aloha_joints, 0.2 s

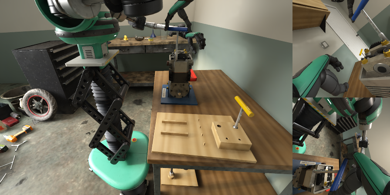R joints 88 33 -76 95 123 -76 -91, 410 24 1174, 24 33 -91, -81 59 0, 96, tips 20 -12 121, 23 117 119, 4 115 125, -15 130 111, -34 116 93. L joints 52 57 -63 87 142 -35 -82, 550 154 1044, 30 -51 -81, -37 72 -59, 42, tips 15 -18 124, 21 -75 125, 4 -76 125, -9 -41 57, -21 -41 52. Torso joints 376. Base. Camera 316 -740 1242, -10 85 -51, 100 8 -6
[0.901, 0.999, -1.093, 1.519, 2.483, -0.617, -1.425, 0.44, 0.015, -0.018, 0.124, 0.021, -0.075, 0.125, 0.004, -0.076, 0.125, -0.009, -0.041, 0.057, -0.021, -0.041, 0.052, 1.531, 0.582, -1.332, 1.660, 2.150, -1.331, -1.592, 1.00, 0.020, -0.012, 0.121, 0.023, 0.117, 0.119, 0.004, 0.115, 0.125, -0.015, 0.130, 0.111, -0.034, 0.116, 0.093, 0.376, 0.000, 0.000, 0.000]

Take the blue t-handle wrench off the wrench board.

[0.901, 0.998, -1.093, 1.518, 2.482, -0.617, -1.425, 0.44, 0.015, -0.018, 0.124, 0.021, -0.075, 0.125, 0.003, -0.076, 0.125, -0.009, -0.041, 0.057, -0.021, -0.040, 0.052, 1.528, 0.583, -1.333, 1.662, 2.147, -1.329, -1.592, 0.99, 0.036, -0.002, 0.122, 0.023, 0.117, 0.119, 0.004, 0.102, 0.128, -0.015, 0.130, 0.110, -0.034, 0.115, 0.094, 0.376, 0.000, 0.000, 0.000]
